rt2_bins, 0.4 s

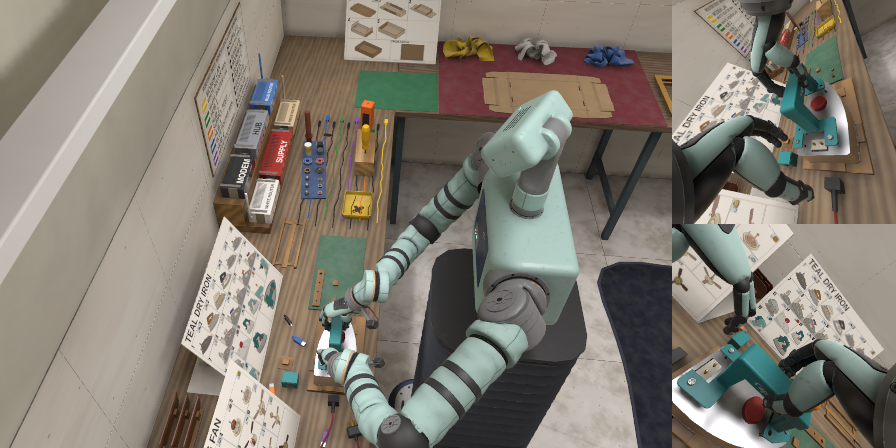R 395 50 164, 0 -1 -100, 100 2 0, 26, tips 13 18 105, 20 56 106, 6 56 106. L 385 176 156, 0 -1 -100, -66 75 -1, 64, tips 13 -1 105, 20 -77 105, 5 -78 105. Base. Camera 275 881 1487, 9 -67 -74, -99 -12 -1

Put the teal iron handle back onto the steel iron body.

0 128 128 127 127 128 128 221 128 128 128 128 128 128 128 128 128 128 128 128 128 128 128 54 128 128 128 128 128 128 128 128 128 128 128 128
